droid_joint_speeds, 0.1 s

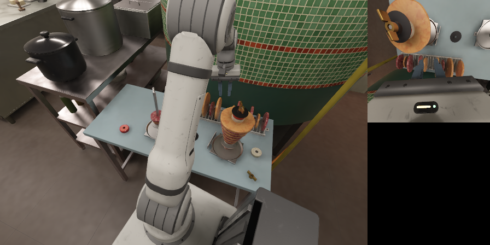R joints 83 25 99 -12 60 -3, 85 -517 1083, -18 4 -98, 94 29 -16, 26. Torso joints 560. Base. Head -61 50. Camera -40 83 1587, 31 -56 -77, -88 -48 0

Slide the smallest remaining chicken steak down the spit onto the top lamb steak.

[0.55, 0.40, -0.41, 0.55, -0.17, -0.43, 0.76, 0.000, 0.000, 0.000, 0.00, 0.00, 0.00]
